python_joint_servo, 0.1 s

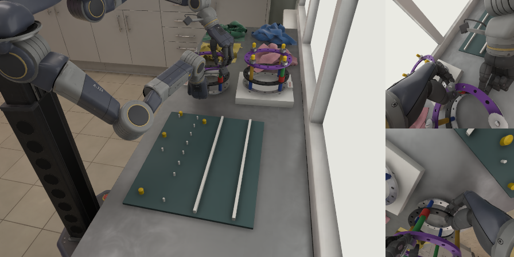R joints -4 53 -63 66 61 -63 153, 495 211 52, 12 94 -31, -3 -30 -95, 0, tips 14 39 123, 23 53 125, 6 52 126, -10 43 56, -22 42 51. L joints 59 93 -98 88 100 -46 -11, 554 235 139, 0 0 -100, -80 60 0, 20, tips 15 -29 124, 24 -63 126, 6 -64 125, -11 -42 59, -22 -40 53. Torso joints 655. Base. Camera 548 -823 641, -9 78 -62, 100 8 -4
right.servo_j([-0.070, 0.930, -1.099, 1.155, 1.061, -1.103, 2.670])
right.gripper.move(0.000)
right.move_thumb(0.014, 0.039, 0.123)
right.move_index(0.023, 0.053, 0.125)
right.move_middle(0.006, 0.052, 0.126)
right.move_ring(-0.010, 0.043, 0.056)
right.move_little(-0.022, 0.042, 0.051)
left.servo_j([1.023, 1.619, -1.703, 1.539, 1.737, -0.801, -0.193])
left.gripper.move(0.020)
left.move_thumb(0.015, -0.029, 0.124)
left.move_index(0.024, -0.063, 0.126)
left.move_middle(0.006, -0.064, 0.125)
left.move_ring(-0.011, -0.042, 0.059)
left.move_little(-0.022, -0.040, 0.053)
torso.move(0.655)
base.move(0.000, 0.000, 0.000)

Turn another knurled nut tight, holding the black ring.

right.servo_j([-0.072, 0.928, -1.103, 1.146, 1.064, -1.098, 2.664])
right.move_thumb(0.016, 0.064, 0.112)
right.move_index(0.022, 0.045, 0.122)
right.move_middle(0.004, 0.028, 0.107)
left.servo_j([0.975, 1.510, -1.593, 1.367, 1.921, -1.015, -0.716])
left.gripper.move(0.005)
left.move_thumb(0.016, -0.035, 0.122)
left.move_index(0.023, -0.058, 0.124)
left.move_middle(0.006, -0.062, 0.124)
left.move_ring(-0.010, -0.042, 0.059)
left.move_little(-0.022, -0.040, 0.054)
torso.move(0.659)
